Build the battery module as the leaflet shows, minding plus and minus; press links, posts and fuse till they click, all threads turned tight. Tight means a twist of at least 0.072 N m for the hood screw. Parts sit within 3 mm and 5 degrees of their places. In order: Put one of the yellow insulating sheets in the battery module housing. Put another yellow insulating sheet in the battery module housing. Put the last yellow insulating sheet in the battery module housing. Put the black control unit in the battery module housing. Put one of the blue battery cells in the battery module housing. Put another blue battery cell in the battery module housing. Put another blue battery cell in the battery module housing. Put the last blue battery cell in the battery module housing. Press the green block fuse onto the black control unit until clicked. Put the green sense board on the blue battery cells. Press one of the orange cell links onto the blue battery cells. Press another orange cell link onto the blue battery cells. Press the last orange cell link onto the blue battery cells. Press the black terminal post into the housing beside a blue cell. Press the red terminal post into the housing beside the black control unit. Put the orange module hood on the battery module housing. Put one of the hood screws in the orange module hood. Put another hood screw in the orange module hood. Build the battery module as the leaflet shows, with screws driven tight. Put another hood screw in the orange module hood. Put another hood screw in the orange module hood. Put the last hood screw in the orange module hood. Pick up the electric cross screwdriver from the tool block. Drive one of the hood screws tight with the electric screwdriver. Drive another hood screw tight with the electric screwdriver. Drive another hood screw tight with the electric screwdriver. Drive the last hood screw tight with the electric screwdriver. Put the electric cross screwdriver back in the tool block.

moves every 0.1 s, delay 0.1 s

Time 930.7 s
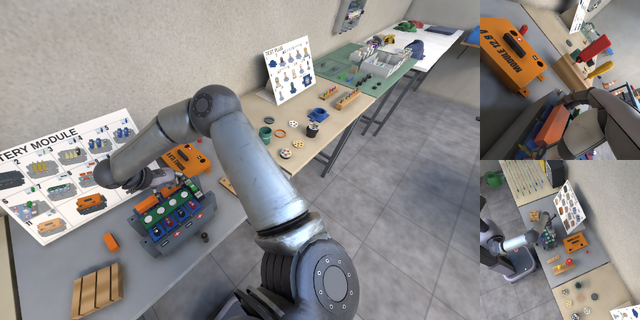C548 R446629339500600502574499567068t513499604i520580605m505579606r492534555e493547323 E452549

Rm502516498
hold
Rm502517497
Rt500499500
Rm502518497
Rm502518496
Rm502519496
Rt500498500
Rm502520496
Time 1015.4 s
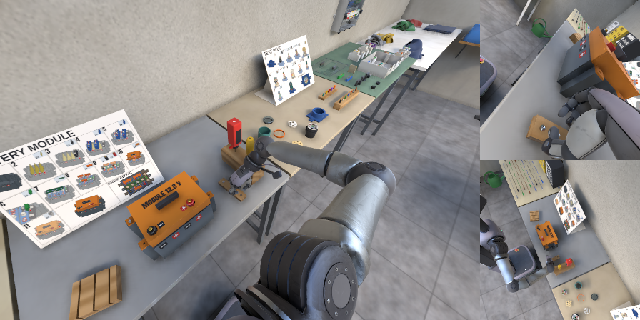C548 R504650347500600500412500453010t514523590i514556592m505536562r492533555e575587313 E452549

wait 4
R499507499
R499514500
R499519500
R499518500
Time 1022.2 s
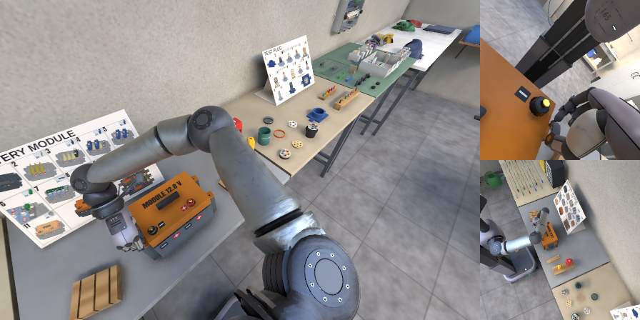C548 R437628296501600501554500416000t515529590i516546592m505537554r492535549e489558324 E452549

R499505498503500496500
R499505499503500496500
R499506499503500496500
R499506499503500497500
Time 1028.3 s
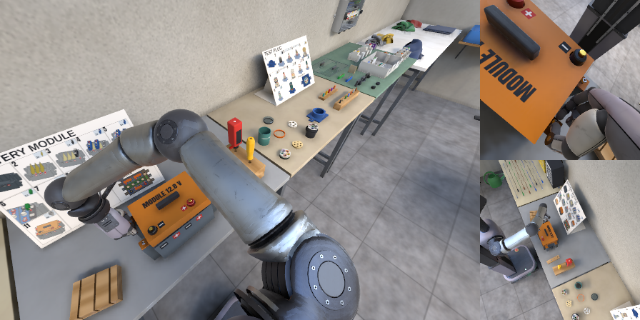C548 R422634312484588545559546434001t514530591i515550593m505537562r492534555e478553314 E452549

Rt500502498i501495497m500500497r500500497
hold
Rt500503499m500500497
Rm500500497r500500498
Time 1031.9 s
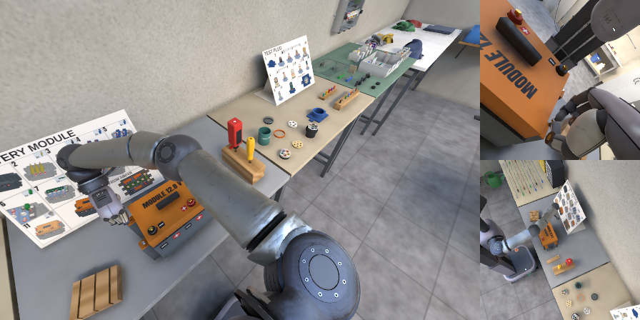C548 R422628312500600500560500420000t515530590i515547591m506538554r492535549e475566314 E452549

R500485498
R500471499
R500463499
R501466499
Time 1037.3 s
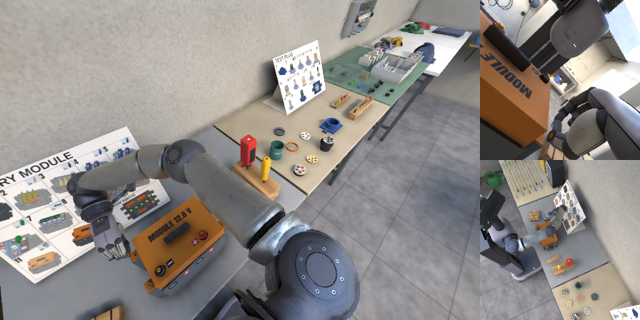C548 R433627288525591467549459423000t514533590i516543591m506537556r492535550e476571316 E452549

hold
hold
R501496498506500505500
R501492497512500510500
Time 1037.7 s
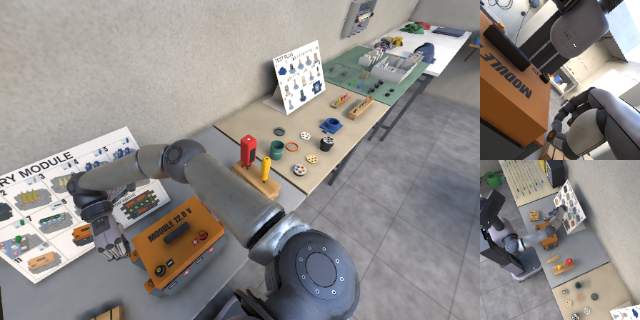C548 R433627288525591467549459423000t514534590i516543591m506536557r492535551e476571316 E452549

R502490497515500512500
R502493497511500509500
hold
R500499499
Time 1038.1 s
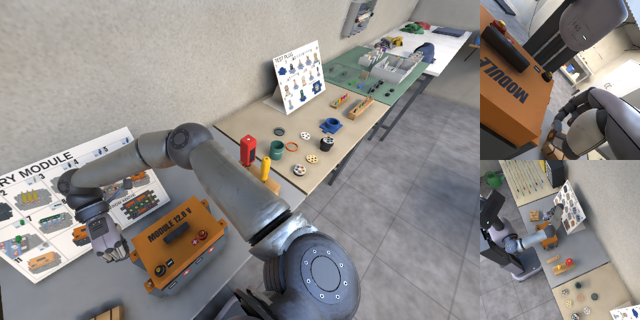C548 R433625288515597480553475419000t514534590i516543591m506537557r492535551e480563318 E452549

hold
hold
hold
Re503506503
Re504515506
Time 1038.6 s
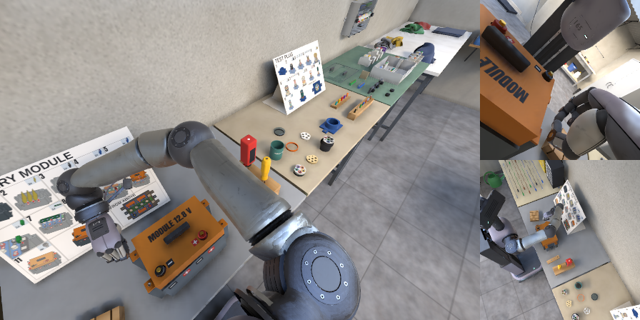C548 R433625288514597481553477418000t514534590i516543591m506537557r492535551e480562319 E452549

Re507524509
Re507529509
Re506529508
hold
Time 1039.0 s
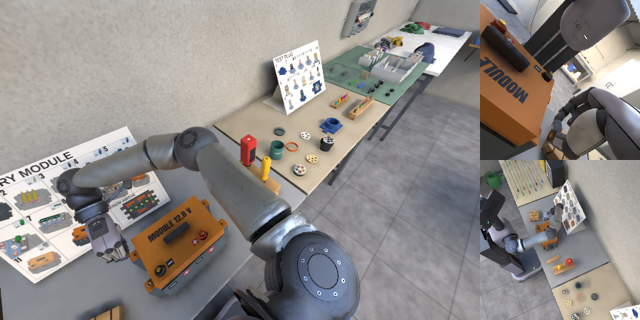C548 R433625288514597481553477419000t514534590i516543591m506537557r492535551e482569321 E452549

hold
hold
hold
R501486503501505499500
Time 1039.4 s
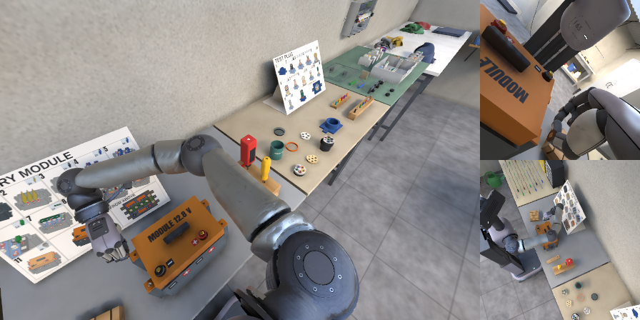C548 R433625288514597481553477418000t514534590i516543591m506537557r492535551e483573322 E452549

R502475508502511498500
R505475518505524497500
R508485526507535495500
R510495532507544494500t500501500i500500499m500500502r500500501
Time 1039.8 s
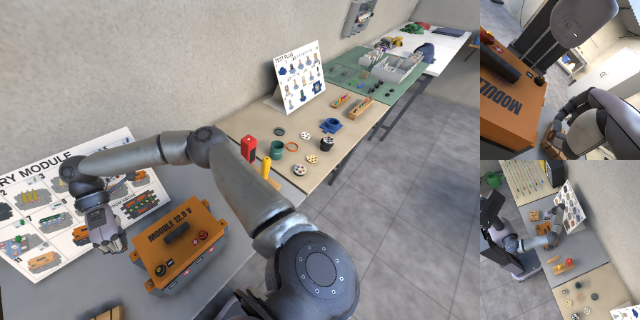C548 R434619292513598482538479410000t514534590i516543591m506537557r492535551e487570324 E452549

R510499534507547493500t500499500i499503500m500500504r500499503
R511501533507548493500t500498500i499504500m500500504r500499505e553495520
R511502532507548493500t500497500i499504501m500500504e553494516
R513502531507548494500
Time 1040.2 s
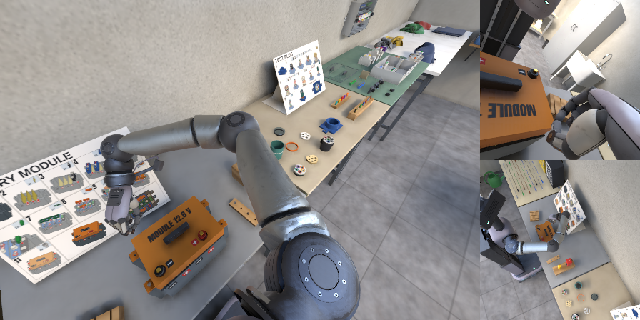C548 R437619303512598484484486402000t514532590i516546591m506536560r492534554e503566332 E452549

R513502530507548494500i500502500
R515502528507548494500i500501500
R515502527507548495500t500499500i500501500
R516502526507548495500
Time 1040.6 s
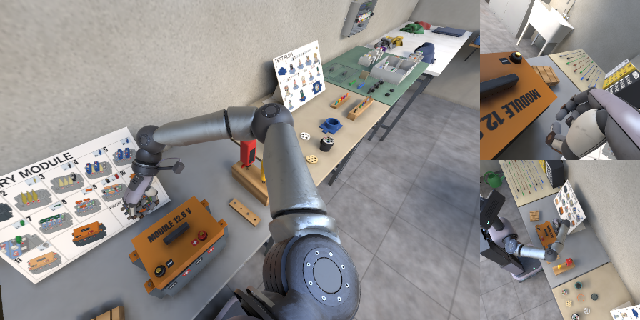C548 R442620314510599486434496425000t514531590i515549591m506536562r492534556e520563335 E452549

R516502525507548495500t500498500i499501500e544490495
R517501523506548495500t500499500i500501500
R518502522506548496500t500499500i500502500
R520501521505548496500t500499500i500501500
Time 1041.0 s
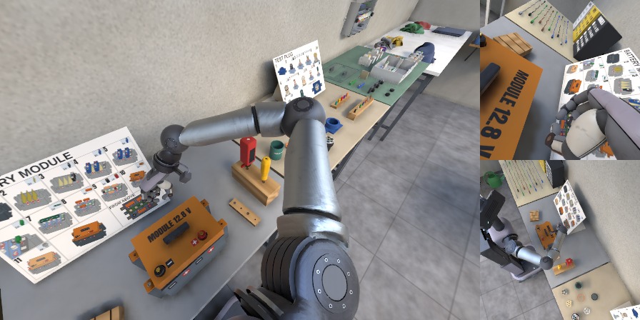C548 R447621323509599489404505472001t514529590i515550592m506536562r492534556e535559334 E452549

R521502519505549497500e528492491
R521502518505549497500t500499500e524498493
R522502517505549497500t500498500i499501500
R523502517505549497500
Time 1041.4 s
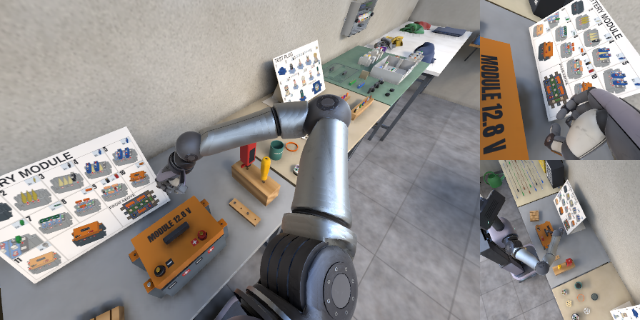C548 R455622330507599490404509528003t514528590i515550592m506536562r492534556e545556331 E452549

R524502516505550497500i500502500
R525502514505550497500i500501500
R526501512505550498500t500499500i500501500
R528502510505549498500
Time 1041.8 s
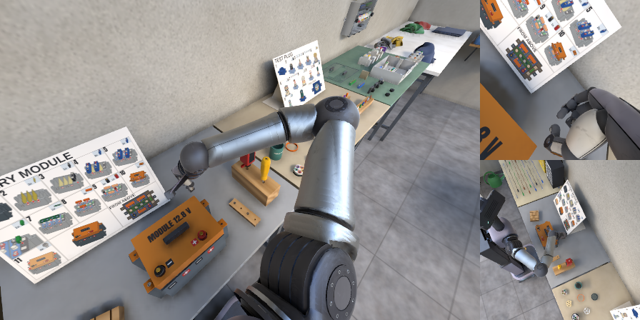C548 R463623335505600492435509575005t514527590i515552592m506536562r492534556e549556330 E452549

R530502509505549498500i500501500
R531502507504549498500e491497502
R532502506504549499500t501499500i500501500e490498502
R533502504504549499500e490498502
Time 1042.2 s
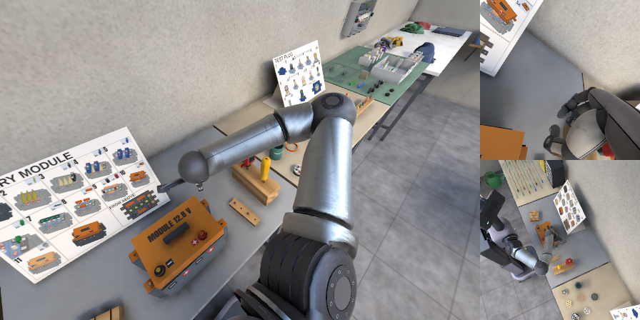C548 R473623339503600495486506599006t514526590i515553592m506536562r492534556e547554330 E452549

R535502502504549499500t500498500i499501500e493499502
R536502500503549499500i500501500e497503502
R537505499503549499500i500502500
R537514498502549500500i500501500
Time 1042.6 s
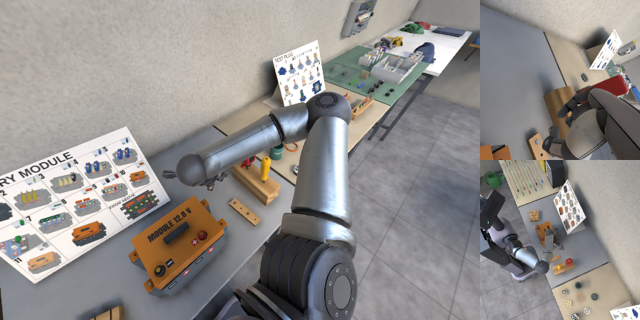C548 R485624339501600497542502591008t515525590i515554592m506536562r492534556e545555331 E452549

R536526498502548500500
R531545497502540500500
R523558498502531500500t500499500
R514558498501519500500e483518508
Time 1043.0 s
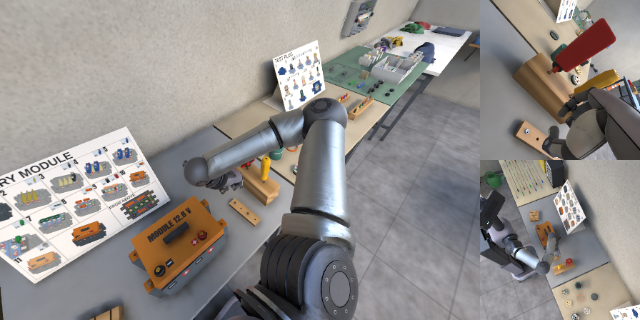C548 R497635339500600499582500558009t514524590i515555592m506536562r492534556e545558332 E452549

R506548499e483516507
R502530499
hold
hold
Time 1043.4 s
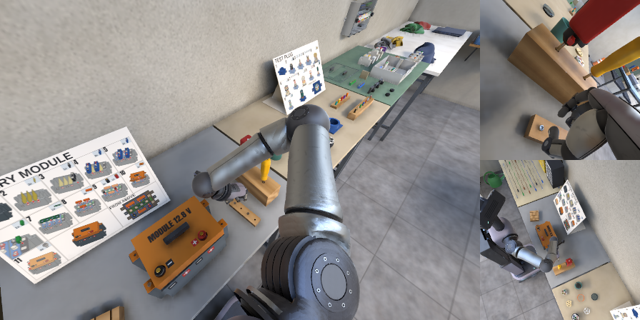C548 R499650339500600500588500547010t514524590i515555592m506536562r492534556e539563334 E452549

hold
R500499499
hold
R499503499
R498510499
R497516499
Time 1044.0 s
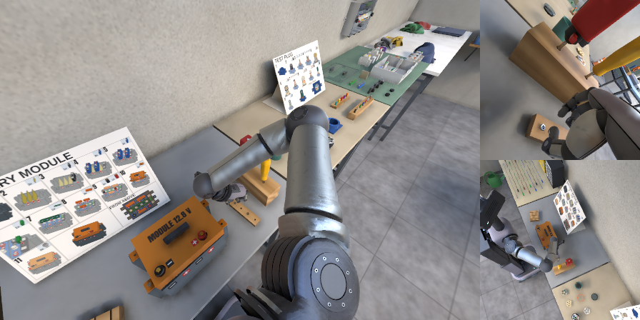C548 R499651339500600500588500547010t514524590i515555592m506536562r492534556e539564334 E452549

R498518499
R498514500
R499508499
hold
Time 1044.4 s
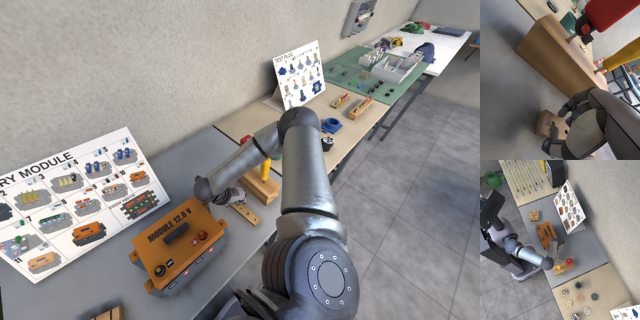C548 R499656339500600500588500547010t514524590i515555592m506536562r492534556e535565335 E452549

R500500499
hold
Rt500504500i500495500
hold
Rt500504500i501495500
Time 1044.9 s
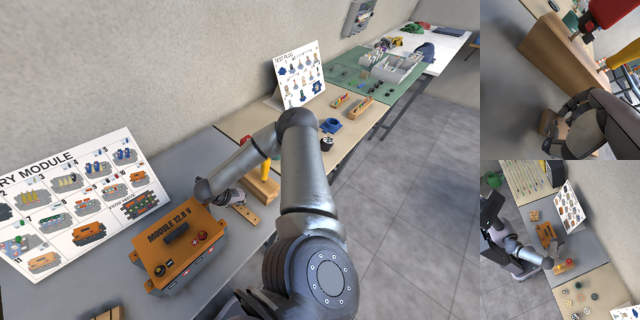C548 R499657339500600500588500547009t514524590i515554592m506536562r492534556e534566335 E452549

Ri501495500
Rt500502500i501495500
Rt500498500i500495500
Rt500496500i500495499
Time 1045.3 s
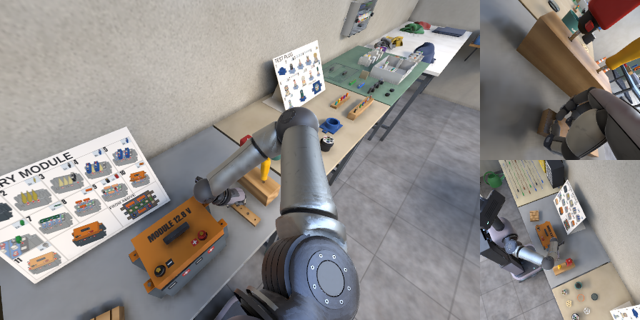C548 R499657339500600500588500547002t515528590i516548592m506536562r492534556e534566335 E452549

Rt500500499i500498499
Rt501505499i501497498m500500498r500500498
Rm500500497
Rr500500497
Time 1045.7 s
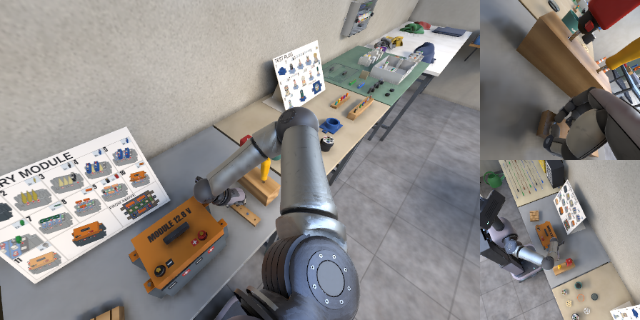C548 R499657339500600500588500547001t514526590i516544591m506536562r492534556e534566335 E452549

Ri500496498m500500497
Rt500504498m500500497r500500498
Rr500500498
Rm500500497r500500498
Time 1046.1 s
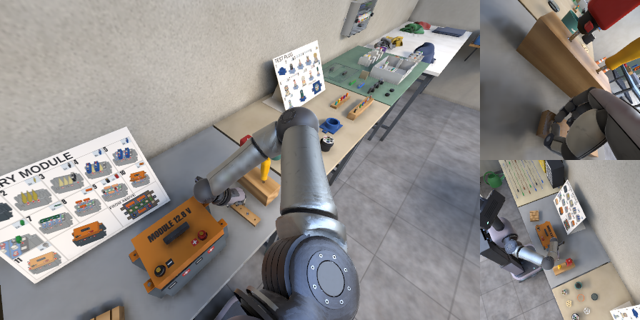C548 R499657339500600500588500547000t515528590i516545591m506536558r492534552e534566335 E452549

hold
R500498499r500501498
R500487499m500501499
R499473499
R497453500500497500500e524486494
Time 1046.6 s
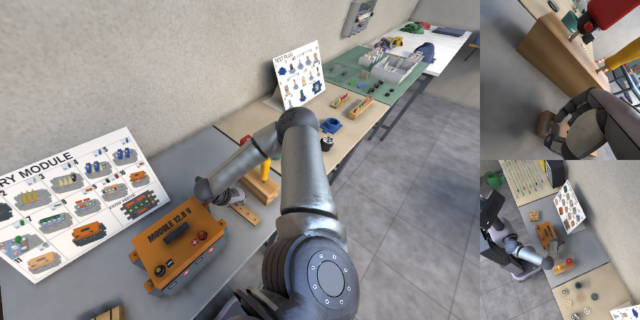C548 R499657339500600500588500547000t515528590i516544591m506537555r492534550e535565335 E452549

R494438499500493500500m500500499r500501499e527482491
R486429499500483500500e525481490
R478429499501473500500e518480491
R470441500501463499500e510483494
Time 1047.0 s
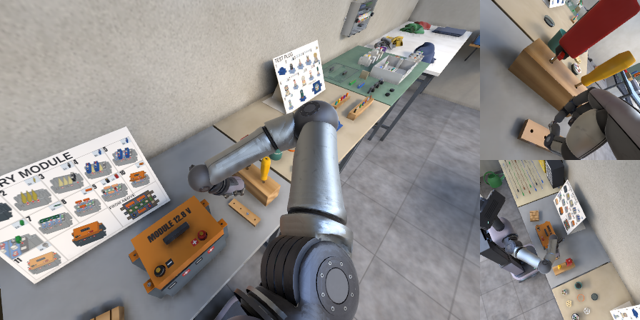C548 R498641339499600500586501551000t515528590i516544591m506537554r492535549e543560332 E452549

R466457501501456499500e504485495
R463475501500452499500
R462486501500451500500
R463493500500451500500
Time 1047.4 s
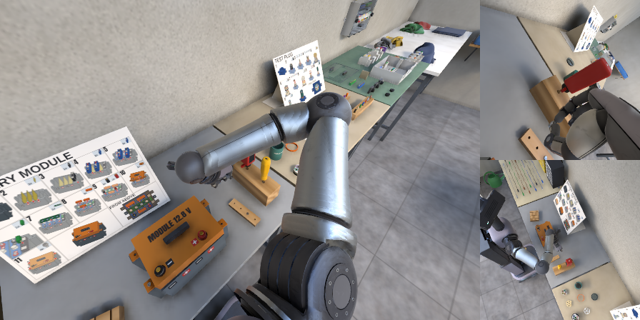C548 R486622340500600500551500586000t515528590i516544591m506537554r492536548e545554330 E452549

R464496498500451501500
R465497496500451501500
R466497494500451501500
R468497492501451500500
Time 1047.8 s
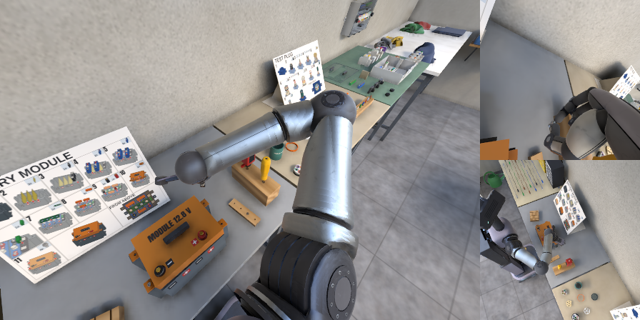C548 R476620340500600499504501600000t515528590i516544591m506537554r492536548e547553330 E452549

R469497491501451500500e512511499
R470496489501451501500e511510499
R472496488500451501500
R474497486500451501500
